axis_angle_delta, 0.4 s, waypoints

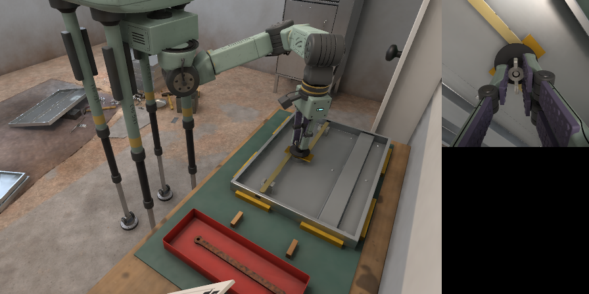R 676 5 889, 0 -1 -100, -78 63 0, 15. Base. Camera 882 -623 1346, -48 63 -61, 79 62 1

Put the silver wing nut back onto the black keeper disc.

position: 0.0 0.0 0.0; gripper: 2.6
base: 0.0 0.0 0.0
